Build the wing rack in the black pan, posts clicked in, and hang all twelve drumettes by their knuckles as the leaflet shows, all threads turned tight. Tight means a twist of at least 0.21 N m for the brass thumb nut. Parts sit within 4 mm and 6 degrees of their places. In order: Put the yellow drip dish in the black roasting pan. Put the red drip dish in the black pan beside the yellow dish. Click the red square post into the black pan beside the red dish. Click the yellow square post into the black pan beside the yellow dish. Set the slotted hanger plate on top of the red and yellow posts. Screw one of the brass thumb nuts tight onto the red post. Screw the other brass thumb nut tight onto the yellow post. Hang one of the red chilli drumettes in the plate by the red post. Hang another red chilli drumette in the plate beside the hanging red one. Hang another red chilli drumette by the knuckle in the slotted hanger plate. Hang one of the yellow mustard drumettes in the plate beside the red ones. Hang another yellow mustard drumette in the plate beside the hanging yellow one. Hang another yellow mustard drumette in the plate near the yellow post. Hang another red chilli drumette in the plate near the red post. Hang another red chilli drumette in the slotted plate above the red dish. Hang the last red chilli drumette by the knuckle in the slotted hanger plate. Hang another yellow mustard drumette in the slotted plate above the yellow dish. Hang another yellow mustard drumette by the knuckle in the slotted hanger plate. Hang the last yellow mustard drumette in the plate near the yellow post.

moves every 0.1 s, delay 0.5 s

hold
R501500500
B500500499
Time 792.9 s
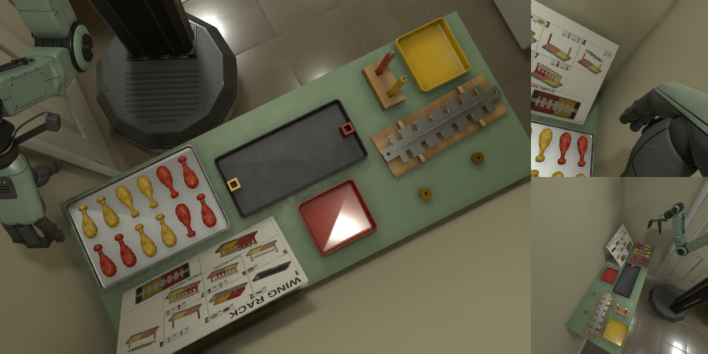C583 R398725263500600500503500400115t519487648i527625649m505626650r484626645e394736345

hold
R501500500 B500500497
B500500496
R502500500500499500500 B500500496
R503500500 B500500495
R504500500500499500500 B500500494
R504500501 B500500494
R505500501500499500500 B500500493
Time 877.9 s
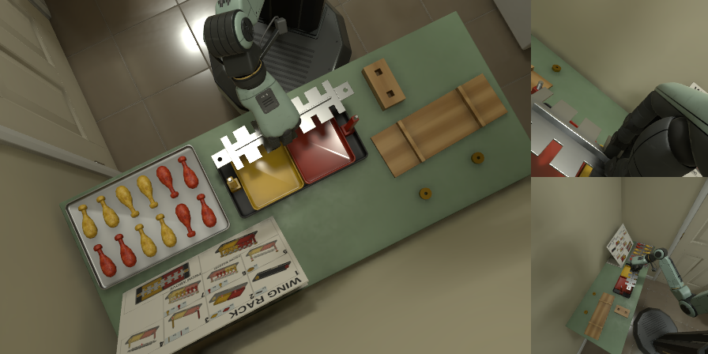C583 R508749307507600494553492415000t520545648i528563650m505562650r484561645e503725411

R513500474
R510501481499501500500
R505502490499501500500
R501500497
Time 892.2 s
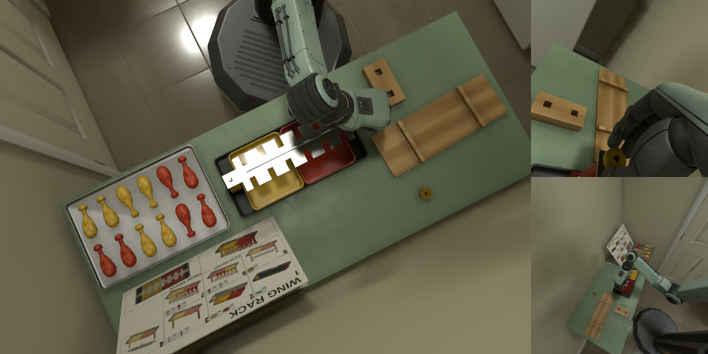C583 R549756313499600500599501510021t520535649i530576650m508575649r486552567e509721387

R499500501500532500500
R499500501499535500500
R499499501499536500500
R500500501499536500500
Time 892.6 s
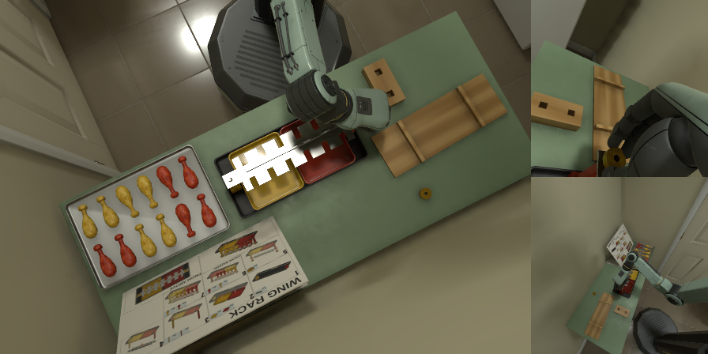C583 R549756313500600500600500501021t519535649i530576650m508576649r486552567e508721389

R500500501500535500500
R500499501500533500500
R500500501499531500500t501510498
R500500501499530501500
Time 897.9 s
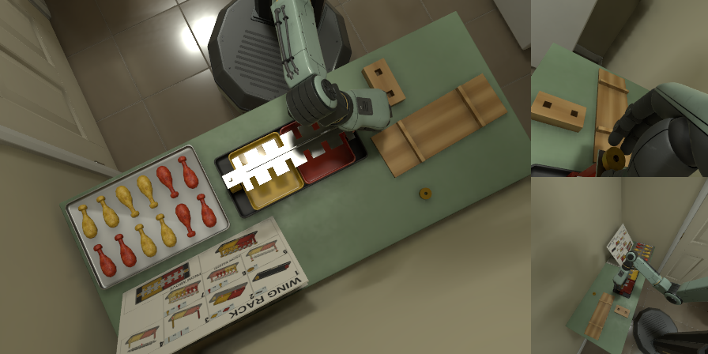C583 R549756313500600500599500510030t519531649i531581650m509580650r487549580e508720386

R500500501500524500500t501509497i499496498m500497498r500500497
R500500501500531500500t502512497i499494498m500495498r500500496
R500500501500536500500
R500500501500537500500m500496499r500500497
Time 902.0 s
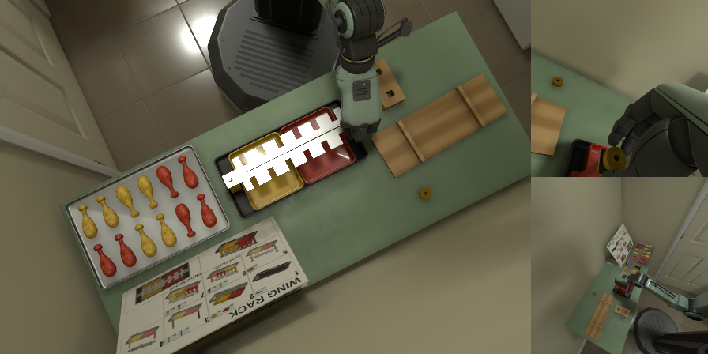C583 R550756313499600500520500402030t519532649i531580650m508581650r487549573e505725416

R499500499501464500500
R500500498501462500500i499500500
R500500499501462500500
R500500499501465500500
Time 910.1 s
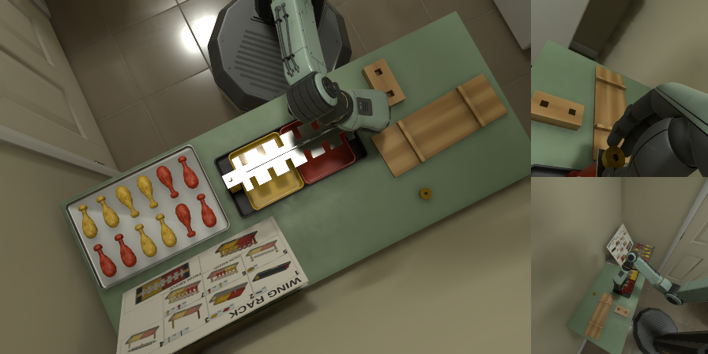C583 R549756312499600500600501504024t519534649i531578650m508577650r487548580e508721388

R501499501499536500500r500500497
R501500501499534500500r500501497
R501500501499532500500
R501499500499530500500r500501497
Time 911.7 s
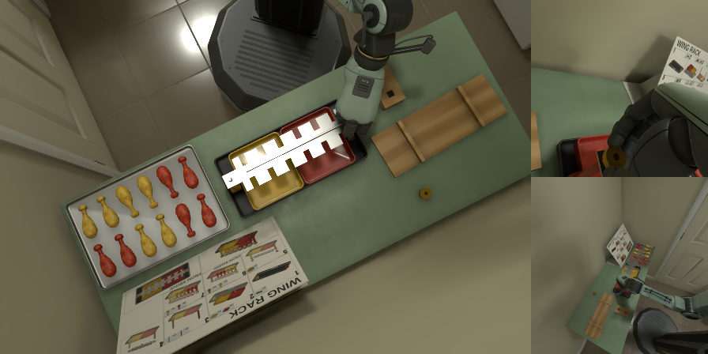C583 R549756313501600500466500406022t518536648i531577650m509576649r487551567e509725411

hold
R501500499500498500500t503507499i499497500m499498500
R501500499500494500500t501502500i500499500m500499500
R500500500500485500500t500499500i500501500m501500500
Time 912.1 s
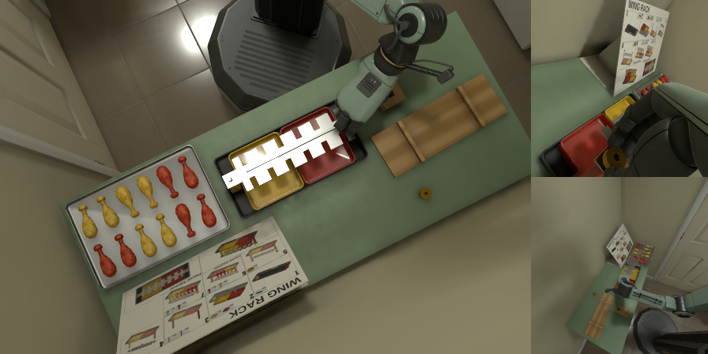C583 R550756313500600499429500430022t518536648i531577650m509576649r487551567e516723402

R500500500500476500500m501501500
R500500500500469500500t500499500i500501500
R499500500500465500500i500501500m500501500
R499500500500465500500t500499500
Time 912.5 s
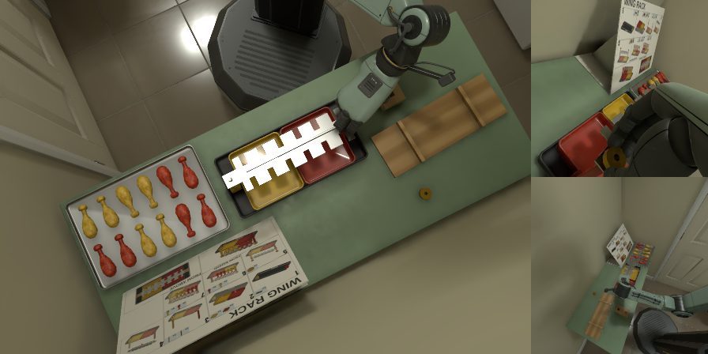C583 R550756313500600499428500430022t518536648i531577650m508576649r487551567e517723402

R499500500500466500500m500501499
R499500500500467500500i500501500
R499500500500469499500
R499501500500470499500
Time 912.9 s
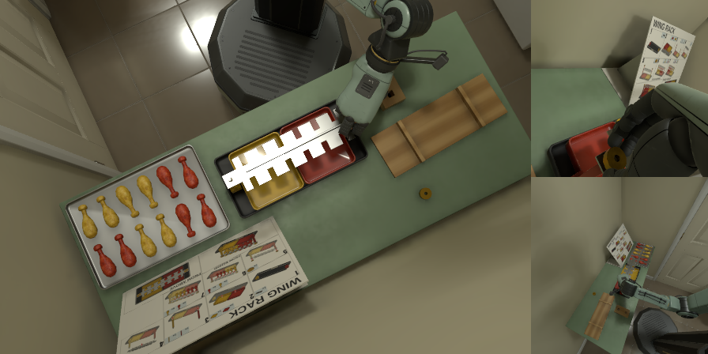C583 R550756313500600500455500411026t518533648i531578650m509578650r487551567e511725408

R499500500500470500500m500501501r500499504
R500500500500470500500t501500500m499501501r500499506
R500500499500469499500i500501500m499501501r500499506
R499500499500468500500t501499500r500499507
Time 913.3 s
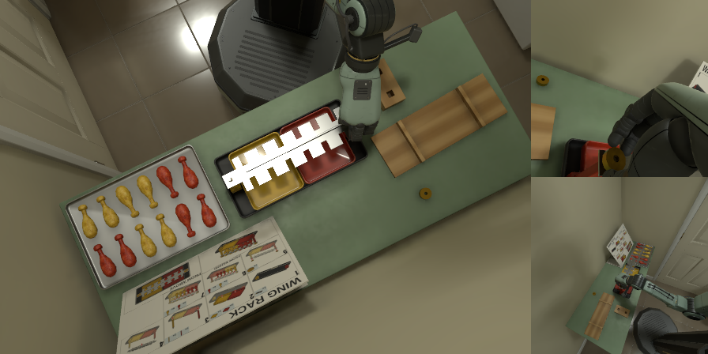C583 R550756313499600500506500400027t518532648i531579650m509579649r487551567e505725415

R499500500500466500500r500498505
R500500499501464500500r500499504
R500500499501463500500r500499502
R500500499501462500500r500500502
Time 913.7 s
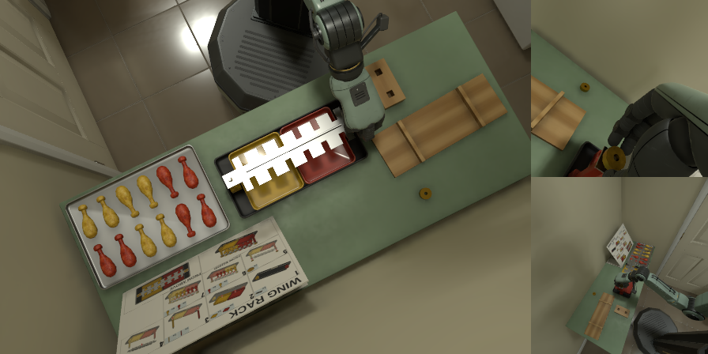C583 R549756313499600500550500413028t518532648i531580650m509580650r487550571e505725414

R499501499501464500500
R499500500501468501500
R500500500501477501500
R500500500501489500500
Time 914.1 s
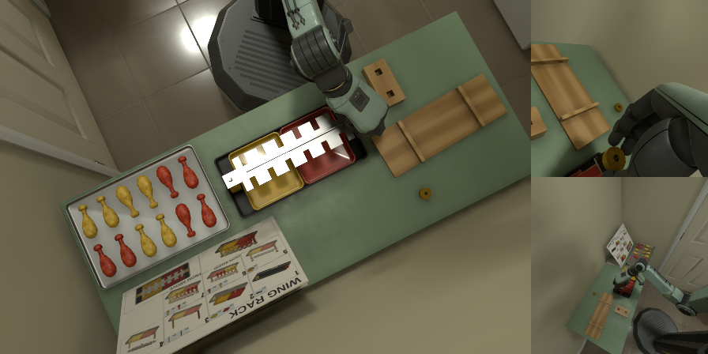C583 R549756313500600499586500449030t519532648i531581650m508580650r487548578e507724405

R500500501
hold
hold
Rt500502500i500497500m500496500
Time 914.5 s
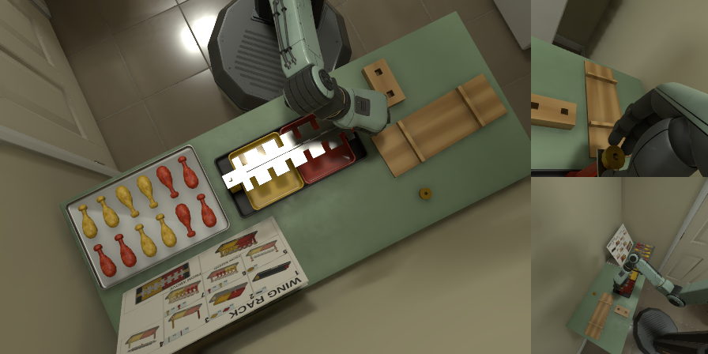C583 R549756312500600499600500501030t519532648i531581650m508580650r487548580e508721389

R500500500500502501500t500504500i500495500m500495500
R500500500500504501500i500495500m500494500
R500500500500507500500t500504501i499500500m500499500
R499500500500516500500t501502500i499498499m500498499
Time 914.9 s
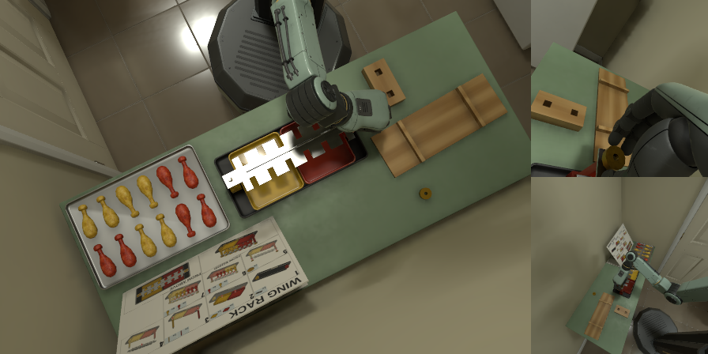C583 R549756312500600500599500511030t519532648i531581650m508580650r487548580e508720386

R499500501500524500500t501506498i499496499m500497498r500500498
R500500501499531500500t502509497i500493498m500495498r500500496
R500500501499535500500
R500500501499537500500t501509498m500495498r500500496
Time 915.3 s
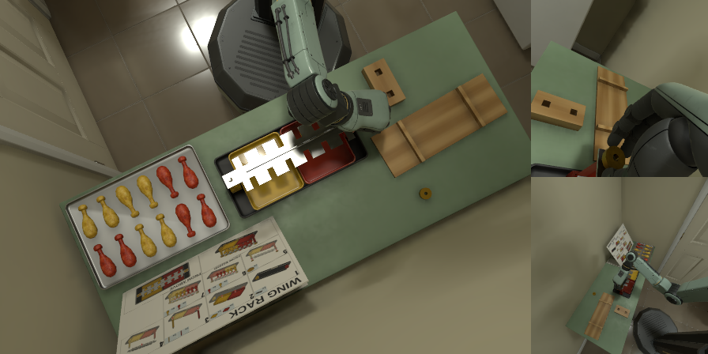C583 R549756312499600500600501508024t519534649i531578650m508577650r487548580e508721387

R500500501499537500500r500500497
R500500501499535500500r500500497
R500500501499533500500t502509498r500501497
R500500501499532500500
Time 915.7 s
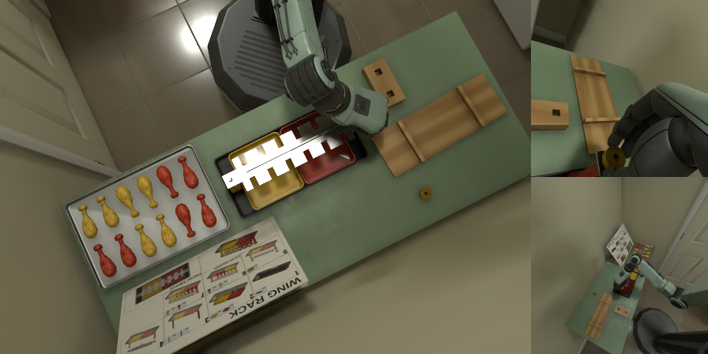C583 R549756312499600500596501474022t519535648i531577650m508576650r487549578e507723397

R501499501500531500500r500501497
R501500501500530500500
R501500500499530500500r500501497
R501500501499531501500
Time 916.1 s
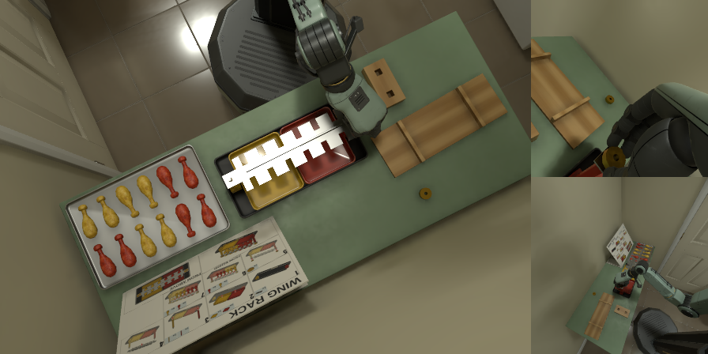C583 R549756313499600500568501427021t519535648i531576650m508575650r487549573e506725411

R501500501500532501500
R501500500500533500500t503509498r500501499
R501500500500535500500
R502500500501536500500
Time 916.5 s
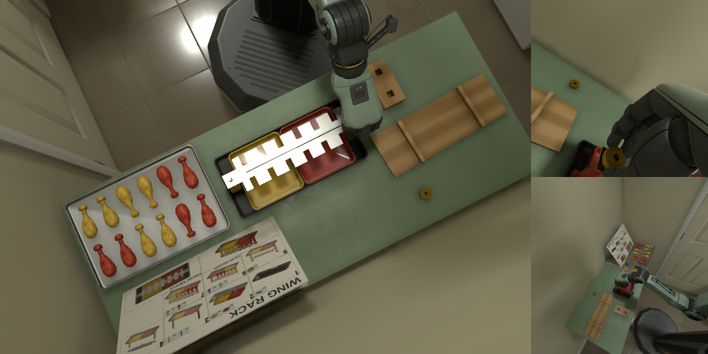C583 R549756313500600500527500404021t519535648i531576650m508575650r487550570e505725416

R502500500501534500500
R501500499501531501500
R501499500501521501500
R501499500500509500500
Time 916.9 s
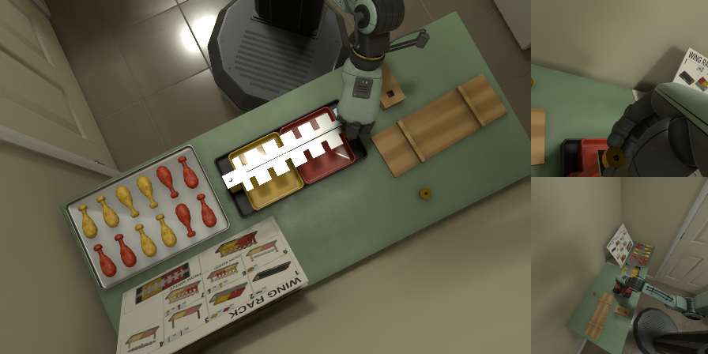C583 R549756313500600499479499402021t519536648i531576650m508575650r487551568e507725413

R501500500500502500500
hold
hold
R501500499501498500500t501504499i499498499m500498499
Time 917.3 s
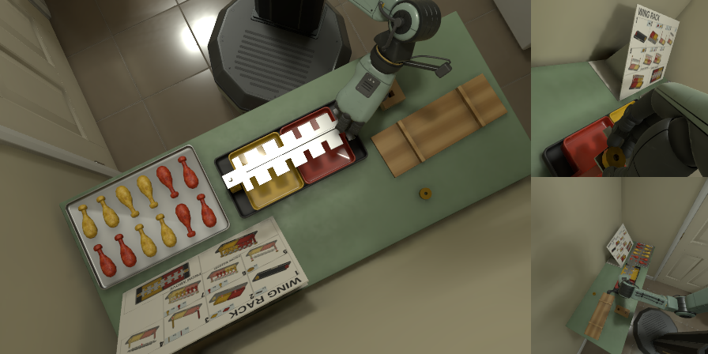C583 R550756313500600499433500426021t519535648i531576650m508575650r487551567e515724403

R501500499501497500500t499500500i500501500m500501500
R500499500500490500500t500499500
R500500500500480500500
R500500500500471500500t501499500i500501500m500501500
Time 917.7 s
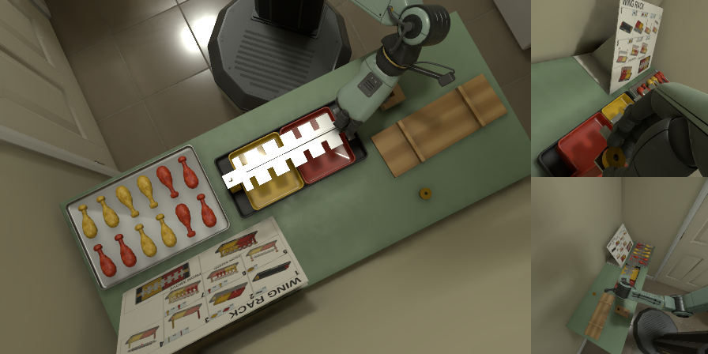C583 R550756313500600499427499431021t519535648i531576650m508575650r487551567e517723402

R499500500500465500500t500499500i500502500m500501500
R499500501500464500500t500498500m500502500
R499500501500466499500
R499500500500467499500t500499500m500502500r500498504
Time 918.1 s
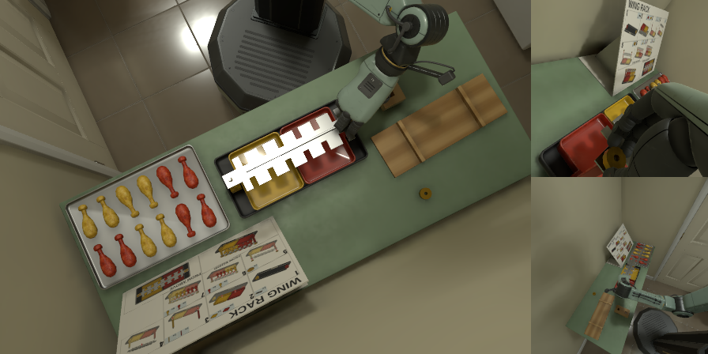C583 R550756313500600500433500426024t518534649i531577650m508577650r487551567e516724403

R499500500500468499500i500501500r500499506
R499500500500470500500i499501500r500499506
R499500499499470500500r500499507
R500500500500470499500r500499506
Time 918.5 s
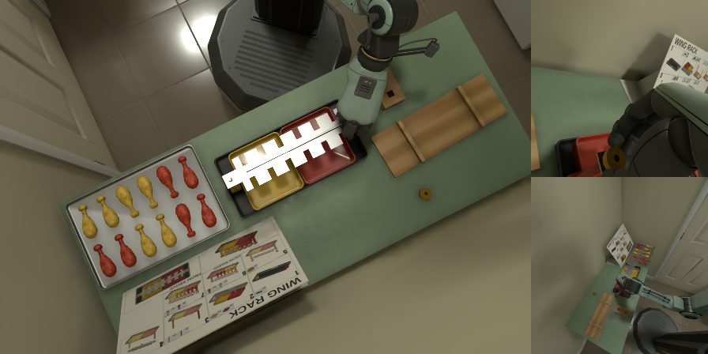C583 R550756313499600500476500403027t519533649i531579650m508578650r487551567e508725411

R500500500500470499500r500499505
R499500499500469500500
R499501499501467500500
R499500499501465500500
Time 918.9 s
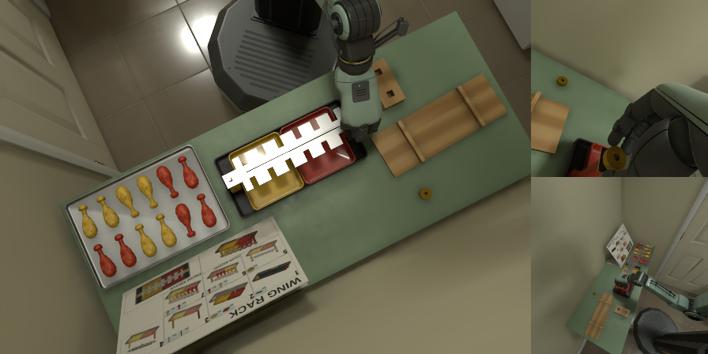C583 R549756313499600500524501403029t519532649i531580650m508580650r487550573e505725416

R499500499500463500500
R500500499500462500500
R500500500501463500500
R500500500501467501500
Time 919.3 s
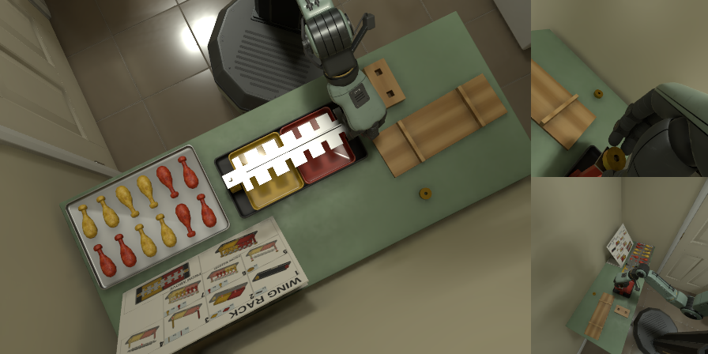C583 R549756313499600500565500424030t519532649i530580650m508580650r487549579e506725412

R500500499501472501500
R500500500501484500500
R500500500501495500500
hold
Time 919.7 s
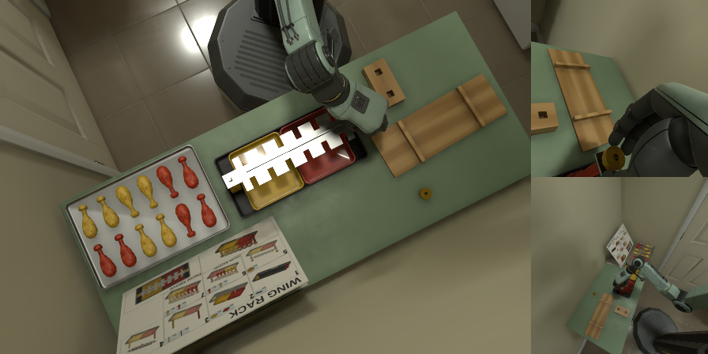C583 R549756312500600499595500470030t519532649i530580650m508580650r487549580e507723399

hold
Rt500502500i500499500m500498500
R500500500500502500500t500505500i500496500m500495500
R500500500500504500500m500495500
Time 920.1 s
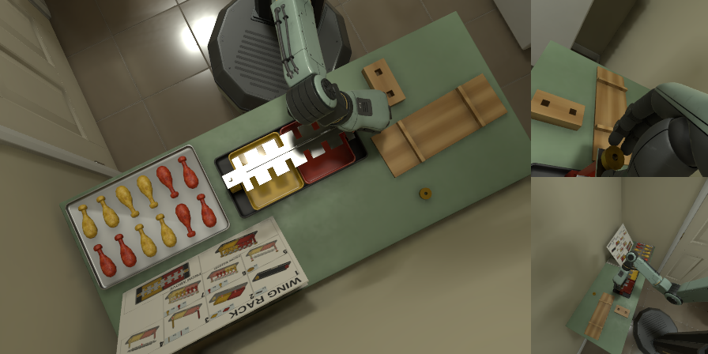C583 R549756312500600499600500510030t519532649i530580650m508580650r487549580e508721387

R499499501500507500500t500504500i500499500m500495500
R499499501500516500500t501501500m500499500
R500500501500524500500t501505498i500497499m500497498r500500498
R500500501500531500500t502509498i499495499m500496498r500500496
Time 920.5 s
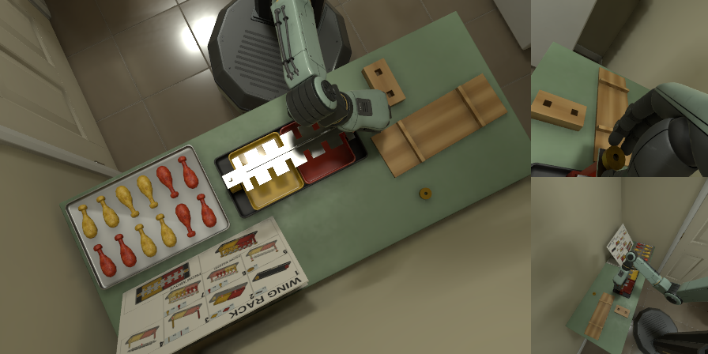C583 R549756312500600500599500510029t519532649i530580650m508580650r487549580e508720386

R500500502500536500500t502510498m500496498
R500500502500537500500r500500496
R501500501499537500500i499495499m500495499r500500497
R501500501499536500500r500500497
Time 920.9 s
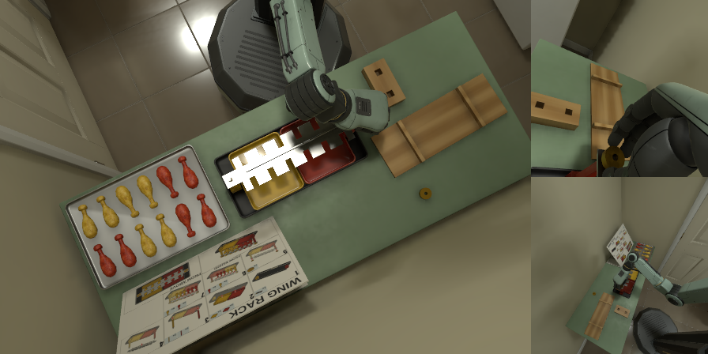C583 R549756312500600500600500496024t519535649i531579650m508577651r487549580e508722390

R501500501499534500500r500501497
R501500501499532500500
R501500501499531501500m499496498r500501497
R501500501500530501500
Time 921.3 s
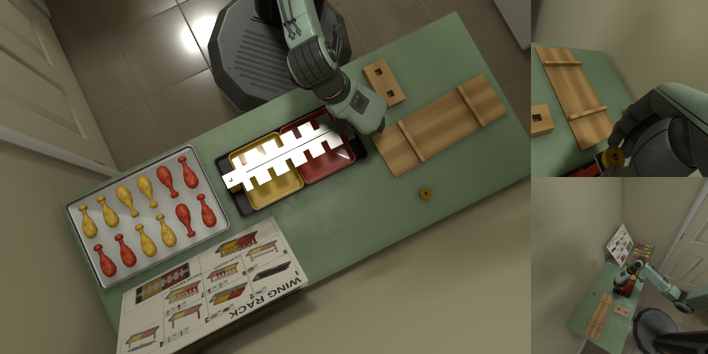C583 R549756313500600501585501448022t518536649i530578650m508576650r487549575e507724404

R501500501500530500500r500501497
R501500500500531500500
R502500500500533500500
R502500500499534501500t503510497r500501499
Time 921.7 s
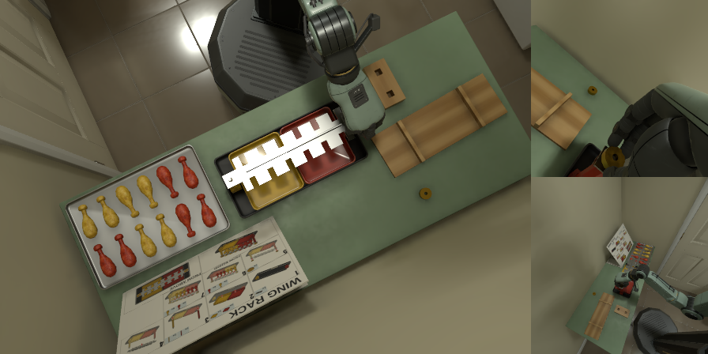C583 R549756313500600500548500413022t518536649i530578650m508575650r487549571e505725414

R502500500500535501500
R502500500500536500500
R502500499500535500500
R501500499500531501500
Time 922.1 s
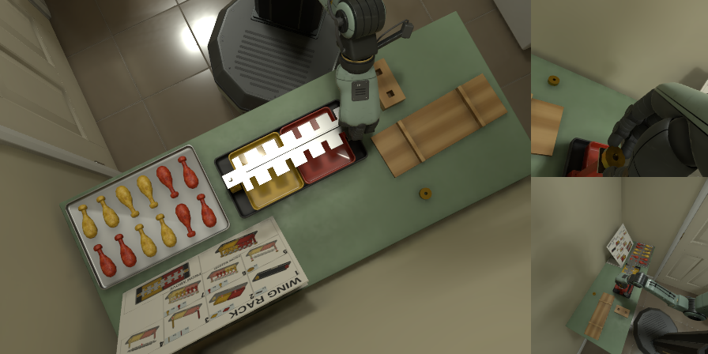C583 R549756313500600501504501400022t518536649i530578650m508575650r487551568e505725415

R501500499501521501500
R501500499501509501500
hold
R501499500500500500500
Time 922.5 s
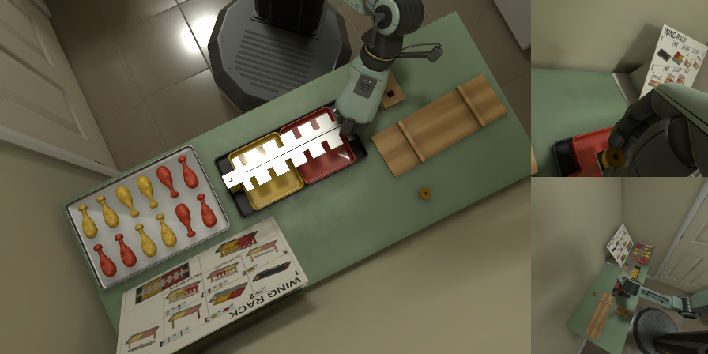C583 R549756313500600500453500412022t518536648i530578650m507575650r487552567e511725408

hold
R501500499t503509498
R501500499500499500500t501504499i500498499m500498499
R501500499500497500500t500499500i500501500m500501500
